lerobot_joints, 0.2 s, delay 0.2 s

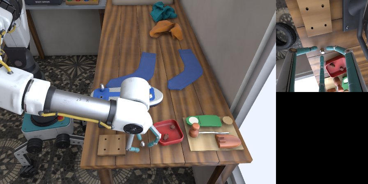R joints -34 99 19 77 -71 66 127, 497 -589 24, 12 10 -99, 77 62 15, 38, tips 0 -26 199, 21 12 200, -21 12 200. Torso joints 274. Base. Camera 385 -1011 710, 16 70 -70, 98 -21 1
{"j1.pos": -34.4, "j2.pos": 99.0, "j3.pos": 19.5, "j4.pos": 76.5, "j5.pos": -70.6, "j6.pos": 65.7, "j7.pos": 127.3, "grip.pos": 21, "thumb_x.pos": 0.0, "thumb_y.pos": -26.4, "thumb_z.pos": 199.4, "index_x.pos": 21.3, "index_y.pos": 12.2, "index_z.pos": 199.9, "middle_x.pos": -21.3, "middle_y.pos": 12.2, "middle_z.pos": 199.6, "t1.pos": 274.1, "forward.pos": 0.0, "left.pos": 0.0, "turn_left.pos": 0.0}

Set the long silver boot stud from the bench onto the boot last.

{"j1.pos": -39.8, "j2.pos": 108.4, "j3.pos": 17.6, "j4.pos": 75.3, "j5.pos": -68.8, "j6.pos": 65.6, "j7.pos": 131.7, "grip.pos": 21, "thumb_x.pos": 0.0, "thumb_y.pos": -24.9, "thumb_z.pos": 199.4, "index_x.pos": 21.5, "index_y.pos": 12.2, "index_z.pos": 199.9, "middle_x.pos": -21.4, "middle_y.pos": 12.2, "middle_z.pos": 199.6, "t1.pos": 274.0, "forward.pos": 0.1, "left.pos": 0.1, "turn_left.pos": 0.0}
